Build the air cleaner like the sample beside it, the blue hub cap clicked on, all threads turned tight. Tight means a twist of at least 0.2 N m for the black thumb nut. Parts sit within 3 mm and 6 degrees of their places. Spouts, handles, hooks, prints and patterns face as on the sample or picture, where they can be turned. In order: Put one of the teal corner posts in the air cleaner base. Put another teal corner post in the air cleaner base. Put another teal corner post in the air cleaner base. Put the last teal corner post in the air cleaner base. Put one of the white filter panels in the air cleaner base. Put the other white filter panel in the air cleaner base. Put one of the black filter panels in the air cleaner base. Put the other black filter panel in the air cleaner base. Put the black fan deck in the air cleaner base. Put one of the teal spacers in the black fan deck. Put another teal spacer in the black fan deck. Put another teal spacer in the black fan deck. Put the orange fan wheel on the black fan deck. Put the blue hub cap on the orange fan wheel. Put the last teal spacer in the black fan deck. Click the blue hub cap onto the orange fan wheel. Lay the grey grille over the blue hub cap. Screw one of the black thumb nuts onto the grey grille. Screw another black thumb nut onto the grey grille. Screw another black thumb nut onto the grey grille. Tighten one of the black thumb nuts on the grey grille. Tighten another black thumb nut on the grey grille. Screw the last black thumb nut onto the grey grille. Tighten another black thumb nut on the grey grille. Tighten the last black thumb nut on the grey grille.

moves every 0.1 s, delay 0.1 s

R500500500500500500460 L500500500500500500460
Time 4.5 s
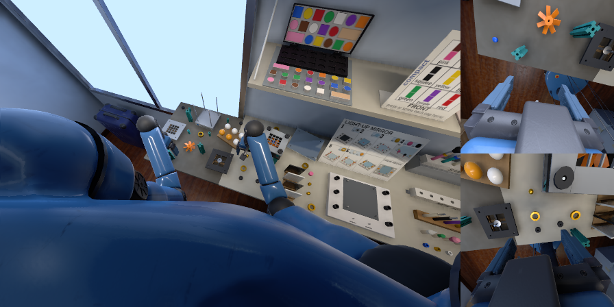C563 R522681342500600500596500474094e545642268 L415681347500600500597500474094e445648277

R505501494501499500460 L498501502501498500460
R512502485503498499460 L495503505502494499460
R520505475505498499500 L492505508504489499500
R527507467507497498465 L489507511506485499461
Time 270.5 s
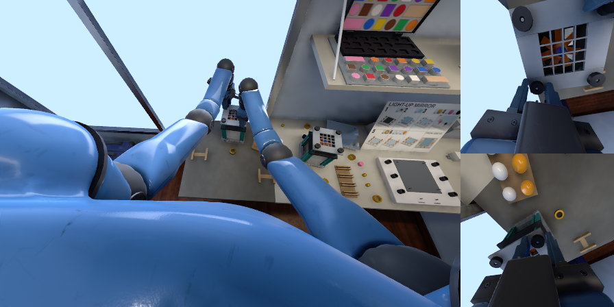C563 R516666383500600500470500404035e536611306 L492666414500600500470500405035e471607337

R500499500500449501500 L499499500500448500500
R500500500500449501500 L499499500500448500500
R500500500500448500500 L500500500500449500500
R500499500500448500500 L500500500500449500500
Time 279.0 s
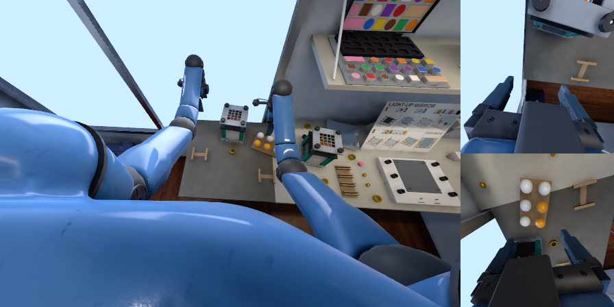C563 R547661375499600500490500401094e552623297 L458662413500600500490500401094e454614334

hold
hold
hold
hold
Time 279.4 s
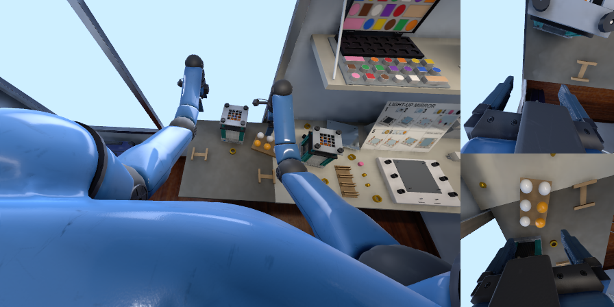C563 R547661375499600500490500401094e552623297 L458662413500600500490500401094e454614334

done
